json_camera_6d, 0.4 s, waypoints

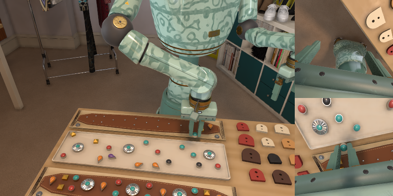R 167 120 829, 1 83 56, -99 -7 11, 17. L 548 -20 948, 1 82 57, -88 28 -39, 110. Base. Camera 628, -1 -82 -57
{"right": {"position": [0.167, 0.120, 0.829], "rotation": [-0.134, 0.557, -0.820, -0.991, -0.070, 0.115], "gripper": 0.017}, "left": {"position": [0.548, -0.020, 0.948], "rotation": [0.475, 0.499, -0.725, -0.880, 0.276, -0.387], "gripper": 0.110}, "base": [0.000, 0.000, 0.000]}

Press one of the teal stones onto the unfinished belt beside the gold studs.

{"right": {"position": [0.175, 0.073, 0.899], "rotation": [-0.134, 0.560, -0.818, -0.991, -0.071, 0.113], "gripper": 0.000}, "left": {"position": [0.548, -0.020, 0.948], "rotation": [0.475, 0.498, -0.725, -0.880, 0.276, -0.387], "gripper": 0.110}, "base": [0.000, 0.000, 0.000]}
